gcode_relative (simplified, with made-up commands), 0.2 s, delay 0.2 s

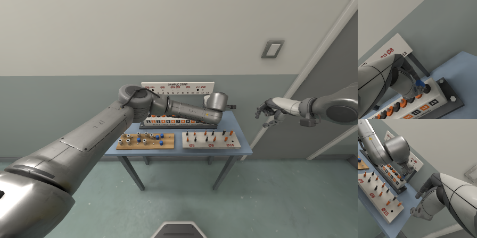R 510 -359 231, 19 7 -98, 92 34 21, 17, tips 15 28 134, 17 73 135, 7 47 80, -11 44 72. L 725 -188 109, 23 1 -97, -97 -1 -23, 6, tips 16 -35 134, 17 -65 135, 7 -49 68, -11 -46 61. Base. Head 0 43. Camera 138 -5 594, 72 0 -69, 0 -100 0

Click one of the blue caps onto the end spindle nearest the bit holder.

T1 G91 G1 X0.0 Y0.0 Z0.0 A0.0 B0.0 C0.0 S16.9
T2 G91 G1 X-0.4 Y-0.6 Z-0.9 A0.0 B0.0 C0.0 S0.0
